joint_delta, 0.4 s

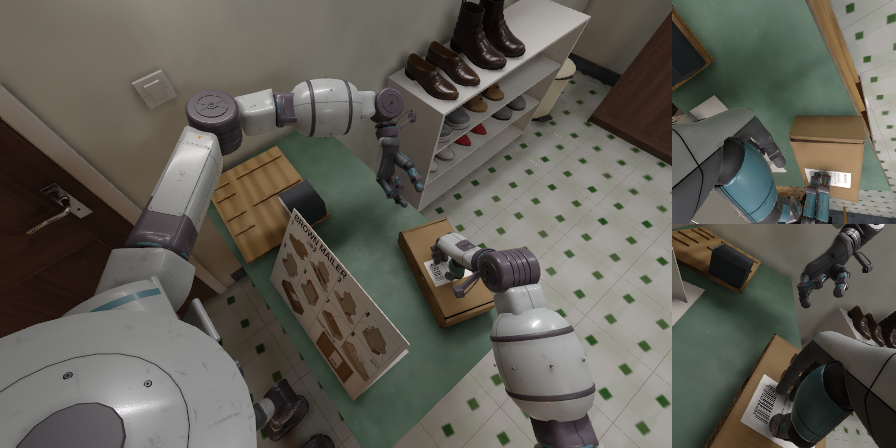R joints 90 34 -65 103 75 -66 -10, 704 27 901, -1 0 -100, 33 94 0, 28, tips 21 34 153, 30 82 155, 6 82 154. L joints 122 50 -106 75 145 -88 119, 748 224 993, -12 -98 -18, 51 -21 83, 28, tips 22 -25 154, 22 -92 155, 9 -55 93. Torso joints 422. Base. Camera 306 -97 1735, 26 44 -86, 79 -61 -7

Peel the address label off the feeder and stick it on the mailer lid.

R484503494529477505525501t500500500i499500500m500500500 L499498500497500500499512t500508500i499493500m500500499 B500500500
